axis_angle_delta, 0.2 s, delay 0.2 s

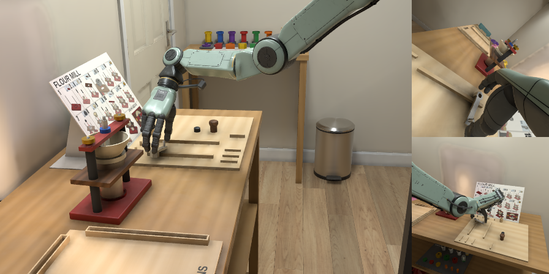R 627 316 49, 7 14 -99, -52 85 8, 96, tips 20 -1 148, 30 113 150, 8 113 150, -13 49 79. Base. Camera -524 1048 582, 73 -58 -36, -63 -77 -3

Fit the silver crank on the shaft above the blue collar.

position: 0.0 0.0 -1.0; rotation: 0.23 -0.92 -0.32 0.1; gripper: 9.5; thumb: 0.0 0.1 0.0; index: 0.0 0.0 0.0; middle: 0.0 0.0 0.0; ring: 0.0 0.0 -0.1
base: 0.0 0.0 0.0
